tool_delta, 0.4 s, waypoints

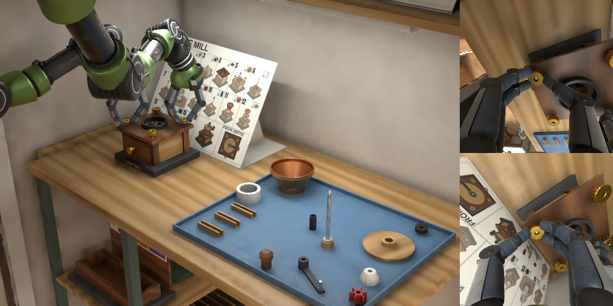R -146 755 1785, -13 99 -6, -93 -14 -35, 14, tips 0 -17 144, 12 13 145, -12 16 146. L -302 755 1782, -14 99 -6, 93 15 35, 17, tips 0 19 144, 12 -16 146, -12 -15 146. Base. Camera 880, -1 44 90, 100 3 0

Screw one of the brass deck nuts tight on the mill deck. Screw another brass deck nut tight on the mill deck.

R502501500500484614486t500509496i500493498m500491497 L500500500500517615483t500492498i500506499m500507498 B500500500
